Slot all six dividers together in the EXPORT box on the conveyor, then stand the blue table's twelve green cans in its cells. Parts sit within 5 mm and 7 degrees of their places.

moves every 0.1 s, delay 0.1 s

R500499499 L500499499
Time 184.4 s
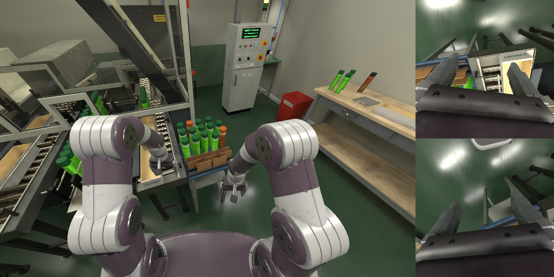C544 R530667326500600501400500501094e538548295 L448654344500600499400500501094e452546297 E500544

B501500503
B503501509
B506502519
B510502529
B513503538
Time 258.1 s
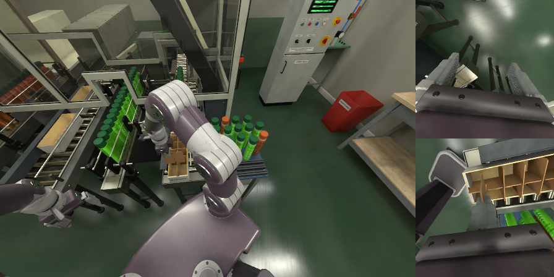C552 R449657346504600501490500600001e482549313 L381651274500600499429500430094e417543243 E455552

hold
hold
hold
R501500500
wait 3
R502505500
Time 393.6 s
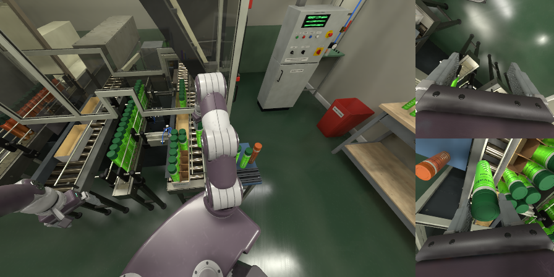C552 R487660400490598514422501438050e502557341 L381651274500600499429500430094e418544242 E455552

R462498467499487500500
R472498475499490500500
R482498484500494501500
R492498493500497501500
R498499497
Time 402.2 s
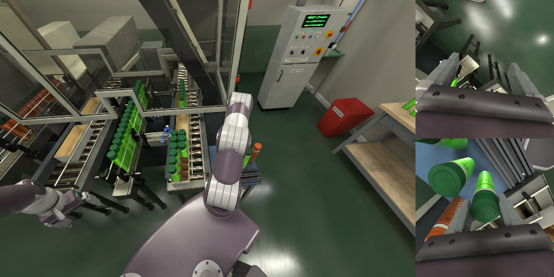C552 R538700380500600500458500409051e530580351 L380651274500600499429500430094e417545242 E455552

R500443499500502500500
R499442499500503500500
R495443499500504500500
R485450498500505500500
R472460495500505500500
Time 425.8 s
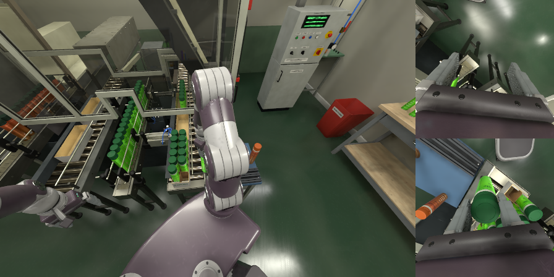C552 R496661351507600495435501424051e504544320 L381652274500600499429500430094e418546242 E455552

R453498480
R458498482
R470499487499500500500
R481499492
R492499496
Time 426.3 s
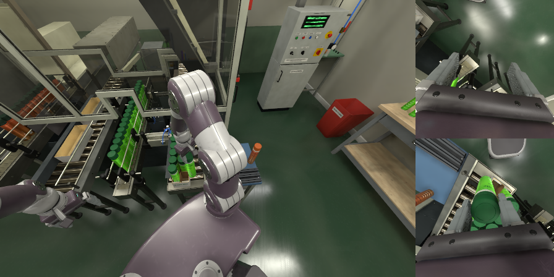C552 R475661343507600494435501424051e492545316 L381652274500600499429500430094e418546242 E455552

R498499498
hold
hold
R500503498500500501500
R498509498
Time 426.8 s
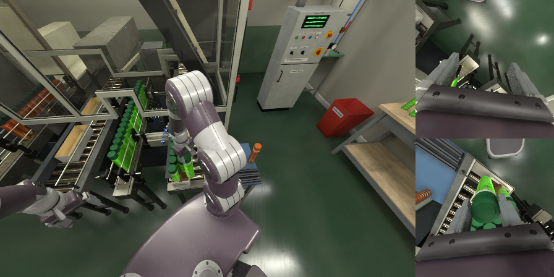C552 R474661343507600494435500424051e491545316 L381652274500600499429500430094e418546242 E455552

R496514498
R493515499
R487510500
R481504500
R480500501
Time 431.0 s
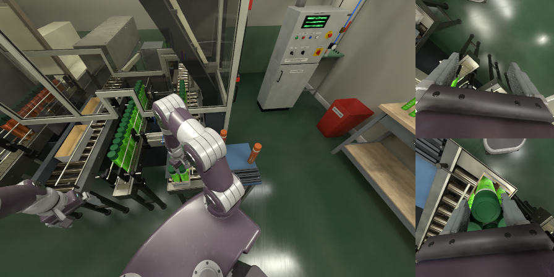C552 R463693343506600494435499424060e473570330 L381652274500600499429500430094e418546242 E455552

R500498499
R500493500
R501485500
R502472499
R505462499500500500535
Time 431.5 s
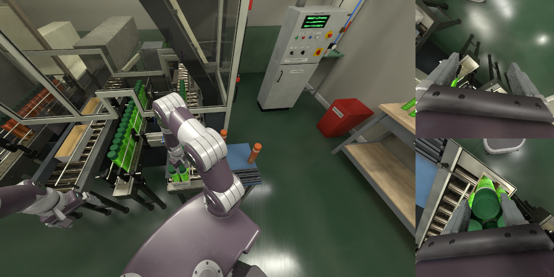C552 R463691343506600494435499424058e474567329 L381652274500600499429500430094e418546242 E455552

R514463502
R526471505
R540482508
R550490511
R554493511
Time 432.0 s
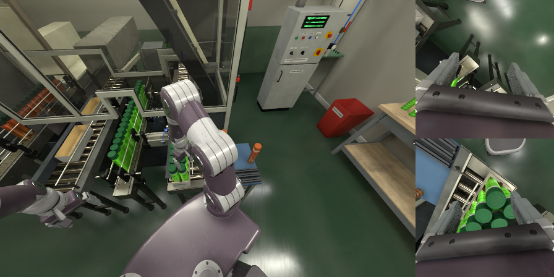C552 R473675346505600494435499424093e486554325 L381652274501600499429500430094e418546243 E455552

R554493511
R552493510
R546494508
R533496506
R521497503500500499500
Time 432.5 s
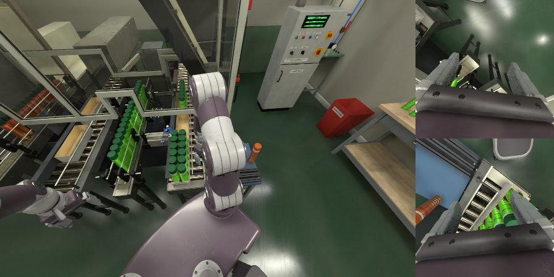C552 R499672351505600494435499424093e502551328 L381652274500600499429500430094e417546242 E455552

R510498501
hold
hold
hold
hold
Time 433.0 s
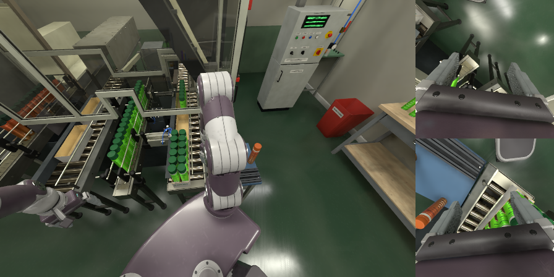C552 R504671352506600494435499424093e506550328 L381652274500600499429500430094e418546242 E455552

hold
hold
hold
hold
hold
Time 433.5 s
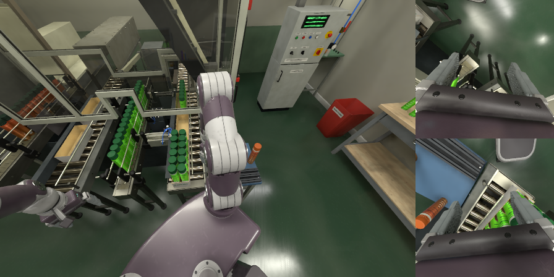C552 R504671352506600494435499424093e505550328 L380652274500600499429500430094e417546242 E455552

hold
hold
hold
hold
hold
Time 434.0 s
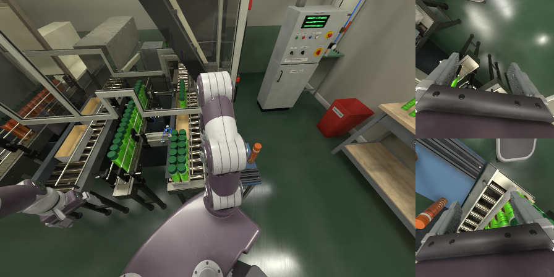C552 R504671352506600494435499424093e506550328 L381652274500600499429500430094e418546242 E455552

done
